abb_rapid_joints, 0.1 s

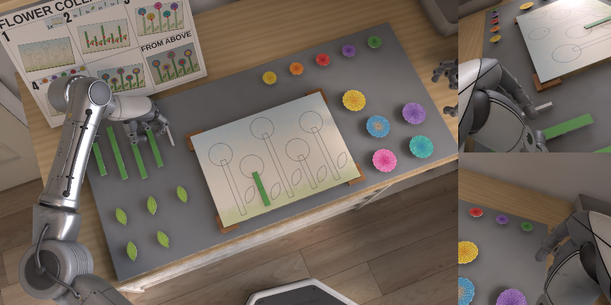R joints 61 99 -54 107 -83 52 -142, 568 -368 160, 2 28 -96, 100 -9 0, 40, tips 13 12 129, 16 89 130, 7 47 80, -11 44 72. L joints 68 58 -52 73 121 -86 -45, 668 288 50, -28 -5 -96, -18 98 0, 6, tips 17 -35 122, 18 -67 124, 6 -46 79, -11 -43 71. Torso joints 577. Base. Camera 250 194 1089, 31 -7 -95, -24 -97 0
T_ROB_R: MoveAbsJ [61.2,99.4,-53.7,107.2,-83.4,52.0,-141.9], vmax, fine, tool0;
T_ROB_R: g_MoveTo 39.6;
T_ROB_R: Set_thumb [12.8,12.4,128.9];
T_ROB_R: Set_index [16.5,89.2,130.4];
T_ROB_R: Set_middle [6.6,47.1,80.4];
T_ROB_R: Set_ring [-11.0,43.5,71.6];
T_ROB_L: MoveAbsJ [68.1,57.9,-51.6,72.8,120.5,-86.5,-45.4], vmax, fine, tool0;
T_ROB_L: g_MoveTo 6.0;
T_ROB_L: Set_thumb [17.0,-34.6,122.4];
T_ROB_L: Set_index [18.1,-66.9,124.3];
T_ROB_L: Set_middle [6.4,-46.5,79.5];
T_ROB_L: Set_ring [-10.6,-43.4,70.9];
Set_torso [576.9];
Set_base [0.0,0.0,0.0];

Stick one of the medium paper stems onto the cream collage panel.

T_ROB_R: g_MoveTo 40.2;
T_ROB_R: Set_thumb [12.6,11.6,128.5];
T_ROB_R: Set_index [15.6,89.1,130.0];
T_ROB_R: Set_middle [6.6,46.9,80.8];
T_ROB_R: Set_ring [-10.9,43.5,71.9];
T_ROB_L: MoveAbsJ [67.3,57.4,-51.7,73.0,120.0,-85.7,-45.7], vmax, fine, tool0;
T_ROB_L: g_MoveTo 6.2;
T_ROB_L: Set_thumb [16.6,-35.0,122.4];
T_ROB_L: Set_index [17.9,-66.6,124.1];
T_ROB_L: Set_middle [6.7,-46.8,79.0];
T_ROB_L: Set_ring [-10.7,-43.2,70.6];
Set_base [0.0,0.1,0.0];
